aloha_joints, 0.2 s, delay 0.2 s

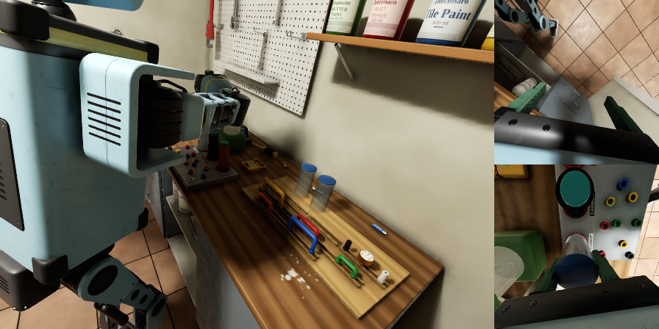R joints 91 4 -80 60 -104 93 165, 549 -11 126, 0 0 -100, -93 35 0, 58. L joints -12 69 41 134 86 -114 32, 253 447 198, 0 -1 -100, 0 100 -1, 110. Torso joints 502. Base. Camera -287 -562 538, 81 31 -50, 42 -90 12
[-0.215, 1.200, 0.713, 2.334, 1.509, -1.991, 0.552, 1.00, 1.583, 0.064, -1.396, 1.039, -1.814, 1.616, 2.887, 0.53, 0.502, 0.000, 0.000, 0.000]

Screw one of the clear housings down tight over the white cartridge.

[-0.216, 1.200, 0.713, 2.334, 1.508, -1.991, 0.552, 1.00, 1.583, 0.064, -1.396, 1.039, -1.814, 1.616, 2.886, 0.63, 0.502, 0.000, 0.000, 0.000]
